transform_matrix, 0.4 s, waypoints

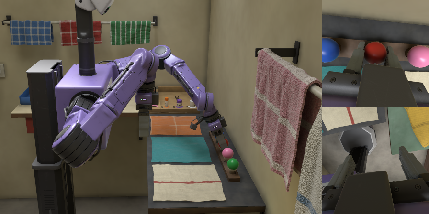R 269 -289 272, 0 0 -100, 0 -100 0, 94. L 603 31 54, 42 -3 -91, -7 -100 0, 43. Base. Camera 283 -1377 735, 3 94 -34, 100 -3 1
right matrix: 1.000 -0.001 0.000 0.269 -0.001 -1.000 0.000 -0.289 0.000 0.000 -1.000 0.272; gripper: 0.094
left matrix: 0.903 -0.075 0.423 0.603 -0.067 -0.997 -0.032 0.031 0.424 0.000 -0.906 0.054; gripper: 0.043
base: 0.000 0.000 0.000

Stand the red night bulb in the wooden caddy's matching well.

left matrix: 0.903 -0.075 0.423 0.603 -0.067 -0.997 -0.033 0.030 0.425 0.001 -0.905 0.077; gripper: 0.041
